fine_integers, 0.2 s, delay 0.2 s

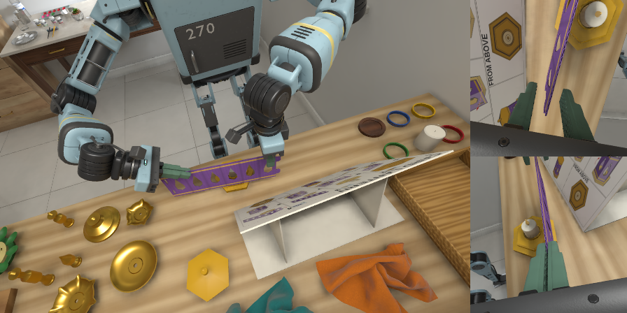R 520 -217 146, 10 81 -58, 99 -13 0, 2. L 551 9 146, 0 0 -100, -99 14 0, 30. Base. Camera 885 -110 659, -58 6 -81, 28 95 -13
51986,-21683,14551,-17686,-15559,-9117,157,55148,885,14632,20644,-23670,0,3016,0,0,0

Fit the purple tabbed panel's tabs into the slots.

52013,-21674,14556,-17682,-15556,-9122,37,55140,928,13994,20639,-23675,19,3016,1,-13,0
